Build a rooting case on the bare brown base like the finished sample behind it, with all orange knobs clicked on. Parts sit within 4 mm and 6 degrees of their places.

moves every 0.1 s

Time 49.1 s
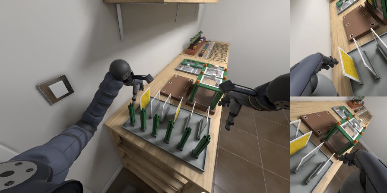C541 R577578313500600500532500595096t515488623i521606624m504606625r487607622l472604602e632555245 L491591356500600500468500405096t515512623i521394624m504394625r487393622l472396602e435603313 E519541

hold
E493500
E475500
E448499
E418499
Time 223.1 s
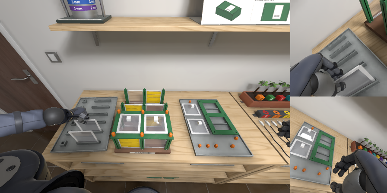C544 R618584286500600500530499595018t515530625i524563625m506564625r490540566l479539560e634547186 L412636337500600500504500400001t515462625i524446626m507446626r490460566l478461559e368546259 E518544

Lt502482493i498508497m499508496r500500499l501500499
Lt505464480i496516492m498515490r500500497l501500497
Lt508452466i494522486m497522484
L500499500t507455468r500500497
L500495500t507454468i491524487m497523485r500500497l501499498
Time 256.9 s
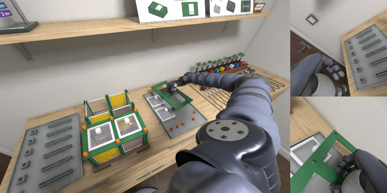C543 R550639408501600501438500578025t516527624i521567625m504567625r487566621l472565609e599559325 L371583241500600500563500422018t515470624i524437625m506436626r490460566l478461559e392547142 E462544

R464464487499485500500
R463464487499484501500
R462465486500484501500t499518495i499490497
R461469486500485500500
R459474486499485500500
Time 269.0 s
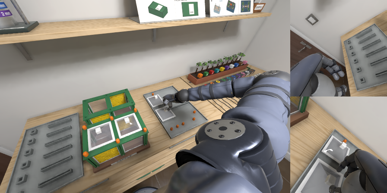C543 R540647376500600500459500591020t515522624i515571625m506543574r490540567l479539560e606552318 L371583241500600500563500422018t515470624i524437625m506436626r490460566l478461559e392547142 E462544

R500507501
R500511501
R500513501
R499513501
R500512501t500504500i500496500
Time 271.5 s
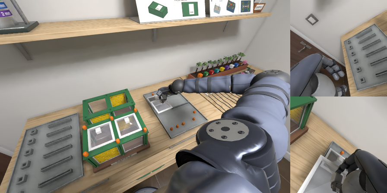C543 R528630378500600500459500591007t515531624i515561625m506545564r490542556l478541551e605552320 L371583241500600500563500422018t515470624i524437625m506436626r490460566l478461559e392547142 E462544

R469458504
R465462504
R461467503501500500500
R457474503e472510525
R453479503
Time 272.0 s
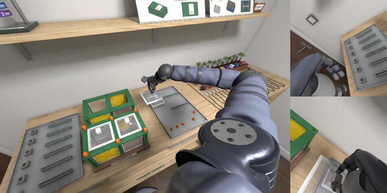C543 R508611380500600501459499591007t515531624i515561625m506545564r490542556l478541551e595558329 L371583241500600500563500422018t515470624i524437625m506436626r490460566l478461559e391547142 E462544

R450481504
R450483503
R450484502
R450485501
R452492498501500501500
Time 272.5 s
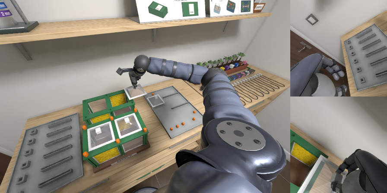C543 R481601381500600501459499591007t515531624i515561625m506545564r490542556l478541551e570563343 L371583241500600500563500422018t515470624i524437625m506436626r490460566l478461559e392547142 E462544

R454500493e458503512
R458508489
R463513487
R472514488
R481511491
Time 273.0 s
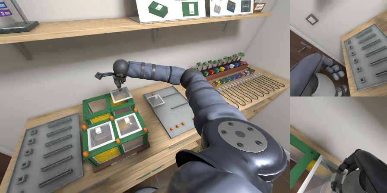C543 R460605376499600501459499591007t515531624i515561625m506545564r490542556l478541551e551566347 L372583241500600500563500422018t515470624i524437625m506436626r490460566l478461559e392547142 E462544

R491506495
hold
hold
R500499500
hold
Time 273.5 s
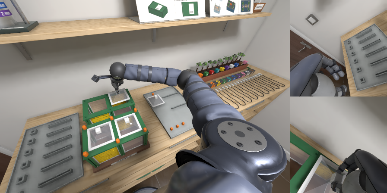C543 R457607375499600501459498591007t515531624i515561625m506545564r490542556l478541551e548567347 L371583241500600500563500422018t515470624i524437625m506436626r490460566l478461559e391547142 E462544

R500500500
R500502499500501499500
R500504499500502499500
R499506499500502500500
R499508499500502500500
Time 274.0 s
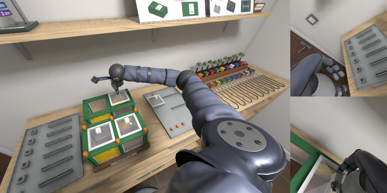C543 R457608375500600501461499592007t515531624i515561625m506545564r490542556l478541551e548568347 L371583241500600500563500422018t515470624i524437625m506436626r490460566l478461559e392547142 E462544

R499509499
R500508500
R501507500
R501506500
R500504500
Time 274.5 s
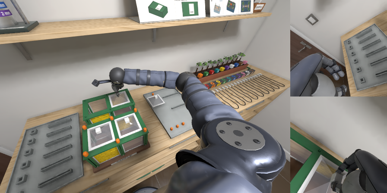C543 R457613374500600501462499592007t515531624i515561625m506545564r490542556l478541551e547570346 L371583241500600500563500422018t515470624i524437625m506436626r490460566l478461559e392547142 E462544

R500502500
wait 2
Rt503517494i503483494
Rt501500500i500499500
Rt500498500i500501500
Rt500498500i500503500
Rt500497500i500503500
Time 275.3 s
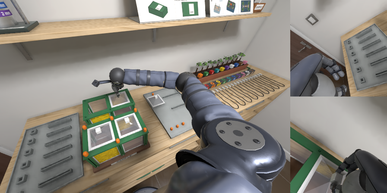C543 R457613374500600501462499592011t515529624i515564625m506545564r490542556l478541551e547570346 L371583241500600500563500422018t515470624i524437625m506436626r490460566l478461559e392547142 E462544

Rt500493500i500507500m500500502r500499502l500499502
Rm500499505r501497503
Rt500496500m500500506r500499506l500499505
Rm500500506
Rm500500506r500500503
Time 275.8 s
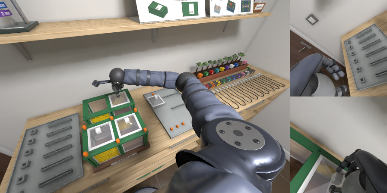C543 R457613374500600501462499592020t515522624i515571625m506544570r490540562l478540556e547570346 L371583241500600500563500422018t515470624i524437625m506436626r490460566l478461559e392547142 E462544

R500496500m500499504r500500502l501500502
R501488500m500500502r500500502
R502477501m500500501r500500502l500500502
R505467503r500500502l500500502e503483503
R511463507r500500502
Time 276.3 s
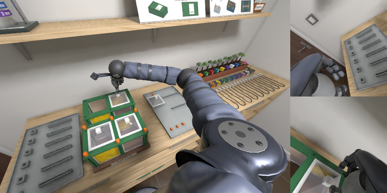C543 R458602375500600502462499592020t515522624i515571625m506544574r490540565l478539559e548566347 L371583241500600500563500422018t515470624i524437625m506436626r490460566l478461559e392547142 E462544

R519466511500499500500
R528474517
R536484524
R542494528
R546500530
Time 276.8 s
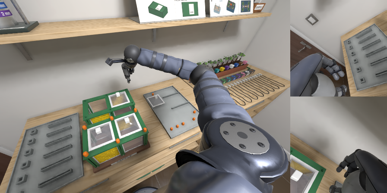C543 R476593387500600501461499592020t515522624i515571625m506544574r490540566l478539559e561561346 L371583241500600500563500422018t515470624i524437625m506436626r490460566l478461559e392547142 E462544

R546504529499499500500e535495490
R544507528e533494489
R540514525
R536525520
R531535516
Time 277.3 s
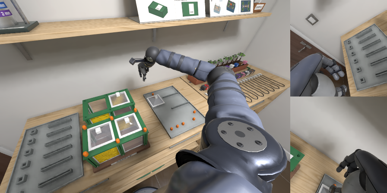C543 R498601401500600501460499592020t515522624i515571625m506544574r490540566l478539559e578560340 L371583241500600500563500422018t515470624i524437625m506436626r490460566l478461559e392547142 E462544

R528542513500499500500
R526546511
R526548511
R526548511
R526547511500500500500
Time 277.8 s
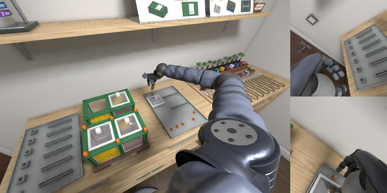C543 R513627407500600500459500591020t515522624i515571625m506544574r490540566l478539559e585564335 L371583241500600500563500422018t515470624i524437625m506436626r490460566l478461559e392547142 E462544

R525546510
R523543509
R519536508
R514526506500499500500
R509516503e498501501
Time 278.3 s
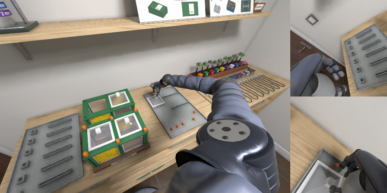C543 R523646411500600499458500591020t515522624i515571625m506544574r490540566l478539559e585570334 L371583241500600500563500422018t515470624i524437625m506436626r490460566l478461559e392547142 E462544

hold
hold
hold
hold
R500505500
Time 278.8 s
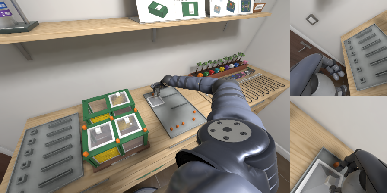C543 R523647411500600500458500591020t515522624i515571625m506544574r490540566l478539559e585569334 L371583241500600500563500422018t515470624i524437625m506436626r490460566l478461559e392547142 E462544

R500510500
R500515500
R500517500t501503501i500496500
R501515500t500511500i500488500
R500510500t500511500
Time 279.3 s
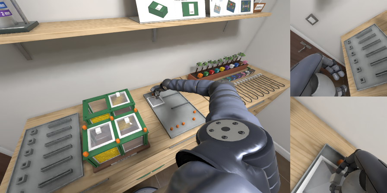C543 R524655411500600500458500591011t515528624i515565626m506544574r490540566l478539559e583572335 L371583241500600500563500422018t515470624i524437625m506436626r490460566l478461559e392547142 E462544

Rt500505499i500495499
Rt502515495i503486494m500500498r500500498l501500498
R500501500t503527489i505474488m500500497r500500497
Rt504533485i506468484l501500497
R500500500t504532486m500500497r500500497
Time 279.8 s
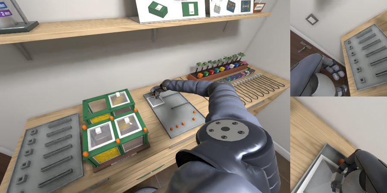C543 R523655411500600500458500591006t515532624i515562625m507544571r490540563l479540557e582573335 L371583241500600500563500422018t515470624i524437625m506436626r490460566l478461559e392547142 E462544

Ri506469485m500500497r500500497l500500498
Rm500500497l500500498
Rm500500497r500500497l500500498
hold
R500495500m500500497r500501497l500501498
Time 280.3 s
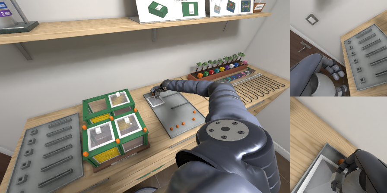C543 R524655411500600500458500591006t515532624i516562625m507544567r490540559l479540554e582573335 L371583241500600500563500422018t515470624i524437625m506436626r490460566l478461559e392547142 E462544

R500489500
R498480499500498500500m500500497l500501498
R496473496500496500500
R493464492500493500500m500501498r500501499l500501499
R490458489500490500500
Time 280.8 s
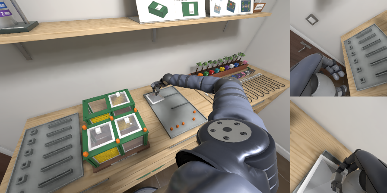C543 R522643410500600500453500588006t515532624i516562625m507544564r490541557l478541552e586568334 L371583241500600500563500422018t515470624i524437625m506436626r490460566l478461559e392547142 E462544

R488454487500488500500
R486452485500487500500r499501499
R485451485500486500500
R485452485500485500500
R485452485500485500500
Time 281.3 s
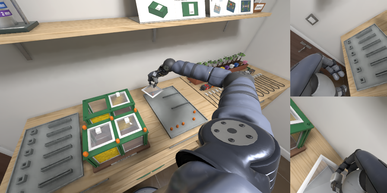C543 R514615401500600501430499572007t515532624i516562625m507545563r490542556l478542551e591561332 L371583241500600500563500422018t515470624i524437625m506436626r490460566l478461559e392547142 E462544

R485452485500486500500
R485452484499486501500e498489503
R485453484499486501500
R481457483500486500500
R476465482500485500500
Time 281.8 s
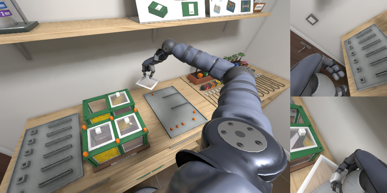C543 R504590392499600501414499551007t515532624i516562625m507545563r490542556l478542551e589556333 L371583241500600500563500422018t515470624i524437625m506436626r490460566l478461559e391547142 E462544

R469475480499485500500
R462484478499486500500
R457491476500486500500
R455495474500486500500
R454496474500486500500
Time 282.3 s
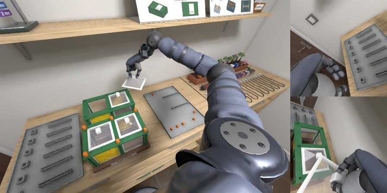C543 R483583379500600500403500525007t515532624i516562625m507545563r490542556l478542551e577557341 L371583241500600500563500422018t515470624i524437625m506436626r490460566l478461559e392547142 E462544

R455496474500486501500e468499513
R455496474500486501500
R455497475500486500500
R455502478500486500500
R456509482500485501500
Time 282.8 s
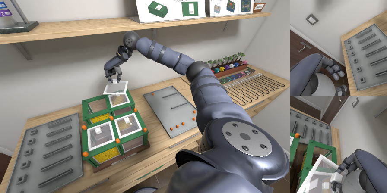C543 R458583366499600500400499498007t515532624i516562625m507545563r490542556l478542551e557558347 L371583241500600500563500422018t515470624i524437625m506436626r490460566l478461559e392547142 E462544

R458519487500486501500
R459526491500486501500
R460530494500486500500
R460532496500486500500
R462531496500487501500
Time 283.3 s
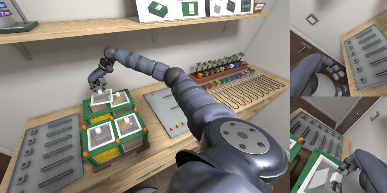C543 R435598362499600499404499472007t515532624i516562625m507545563r490542556l478542551e534565347 L371583241500600500563500422018t515470624i524437625m506436626r490460566l478461559e392547142 E462544

R466528496500488501500
R474521497501491500500e469504492
R482514498501494500500e477500494
R491506499500497501500
R498502500500499501500
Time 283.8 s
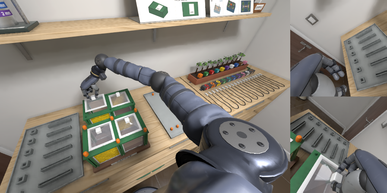C543 R425607360498600499409498459007t515532624i516562625m507545563r490542556l478542551e518567343 L372583241500600500563500422018t515470624i524437625m506436626r490460566l478461559e392547142 E462544

hold
R501499500t505532486r500501499l500500499
hold
R501499500501500499500
R502500499501501499500
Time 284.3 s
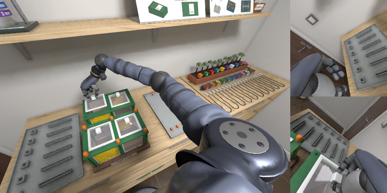C543 R425607360499600500409499460007t515532624i516562625m507545563r490543555l478542550e518567343 L371583241500600500563500422018t515470624i524437625m506436626r490460566l478461559e392547142 E462544

R502500499500502499500
R502500499500501499500
R501501499500501499500
R500503500
R500505500
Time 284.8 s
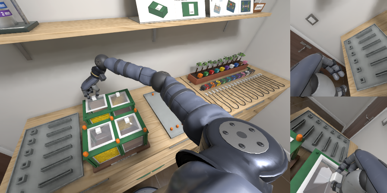C543 R425608360500600500408500462007t515532624i516562625m507545563r490543555l478542550e519568343 L371583241500600500563500422018t515470624i524437625m506436626r490460566l478461559e392547142 E462544

R500507500
R500508500
R500508500
R501508499
R501506499
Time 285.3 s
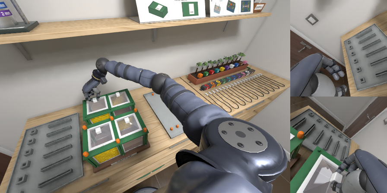C543 R426612360500600500408500462007t515532624i516562625m507545563r490543555l478542550e519570343 L371583241500600500563500422018t515470624i524437625m506436626r490460566l478461559e392547142 E462544

R500504500
R500503500
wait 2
Rt502517494i502484494
Rt500499500i500499500
Rt500498500i500501500
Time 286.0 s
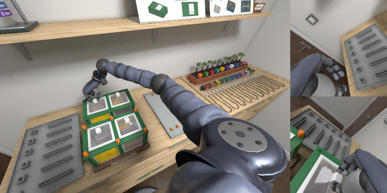C543 R425613360500600500408500462007t515531624i515562625m507545563r490543555l478542550e519570343 L371583241500600500563500422018t515470624i524437625m506436626r490460566l478461559e392547142 E462544

Rt500497500i500502500
Rt500497500i500503500
Rt500493500i500507500m500499503r500499502l500499501
Ri500507500m500499506r500498506l501498505
Rt501496500i500504500r500499504l501499504
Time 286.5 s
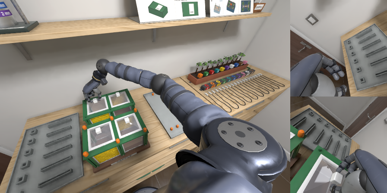C543 R426613360500600500408500462018t515524624i515570625m507544566r490542557l478541552e519570343 L371583241500600500563500422018t515470624i524437625m506436626r490460566l478461559e392547142 E462544

Rm500500506r500498504l501498504
Rm500500506r500499505l501499504
R500496500
R501489500r500500504l500501503
R504479500500499500500t500502500i500499500l500500502
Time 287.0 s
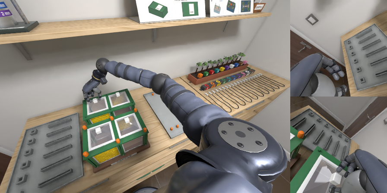C543 R426611360500600500408500462020t515523624i515571625m507544574r490540565l479539558e519570343 L371583241500600500563500422018t515470624i524437625m506436626r490460566l478461559e392547142 E462544

R509471499t501513498i501488498m500500499r500500499l500501500
R518471498500499500500t500502500i500498500m499500500r500500501l500500501
R529477496500498500500t501514497i502486497m500500498r500500499l501500499e530490508
R539486495500497500500t499495501i499505501m500500501r500500501l501500501
R546497494m500500501
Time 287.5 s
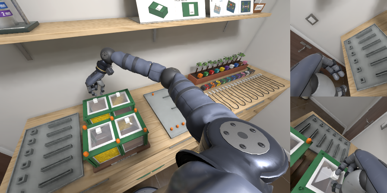C543 R438599359500600501409500459004t516533622i517561624m507544573r490540565l479539559e532565347 L371583241500600500563500422018t515470624i524437625m506436626r490460566l478461559e392547142 E462544

R550505492499498500500l500500501
R551507491499497500500
R552508491499497499500
R552509491500497499500
R551509492500497500500
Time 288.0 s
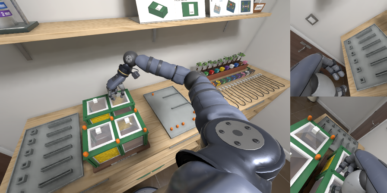C543 R466602354500600501411501455016t515525624i515569625m506544574r490540566l479539560e560568345 L371583241500600500563500422018t515470624i524437625m506436626r490460566l478461559e392547142 E462544

R551508492499497500500
R552508492499497499500e547491484
R552509492499497499500
R551509491500497500500
R551509491500497500500
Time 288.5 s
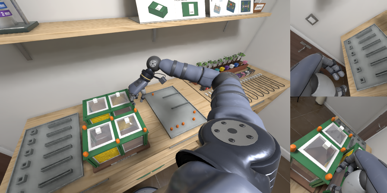C543 R494607349500600501414500450016t515525624i515569625m506544574r490540566l479539560e586563335 L371583241500600500563500422018t515470624i524437625m506436626r490460566l478461559e392547142 E462544

R552508492
R552508492499498500500
R550511493499497500500
R548515495500497499500
R545520498500497499500
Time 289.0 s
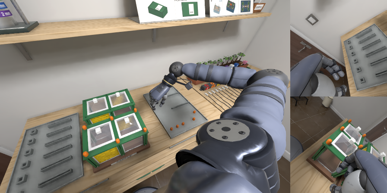C543 R521613346500600500416500446016t515525624i515569625m506544574r490540566l479539560e605551320 L371583241500600500563500422018t515470624i524437625m506436626r490460566l478461559e391547142 E462544

R542526501500497500500
R540531504500497500500
R539535507
R538537508499498499500
R537537507500497499500
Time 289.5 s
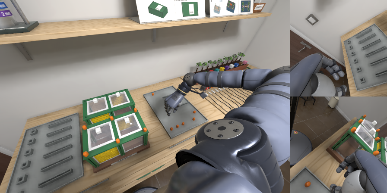C543 R544630348500600500418500442016t515525624i515569625m506544574r490540566l479539560e609546315 L371583241500600500563500422018t515470624i524437625m506436626r490460566l478461559e392547142 E462544

R537537507500497500500
R537536507500497500500
R536535506500497500500
R534533506501497500500
R528528506
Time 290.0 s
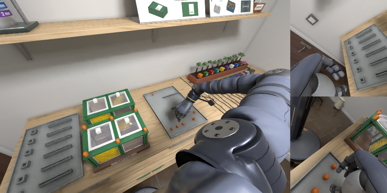C543 R563650352499600500422499438016t515525624i515569625m506544574r490540566l479539560e607551317 L371583241500600500563500422018t515470624i524437625m506436626r490460566l478461559e392547142 E462544

R520521504500499499500
R512512502500499499500
R505504501
hold
hold
